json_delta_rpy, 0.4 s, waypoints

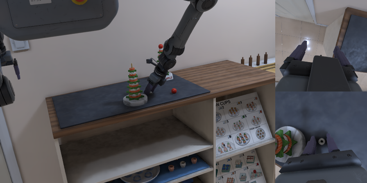R 430 -434 27, 48 32 -82, 56 -83 0, 38. L 511 227 210, 29 0 -96, 0 -100 0, 94. Base. Camera -824 73 513, 89 -31 -34, -36 -93 -10

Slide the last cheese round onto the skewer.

{"right": {"position": {"x": 0.0, "y": -0.2, "z": 0.2}, "rotation": {"roll": -0.1, "pitch": 0.0, "yaw": -0.1}, "grip": 0.19}, "left": {"position": {"x": 0.0, "y": 0.1, "z": 0.0}}, "base": {"forward": -0.1, "left": -0.2, "turn_left": 0.0}}
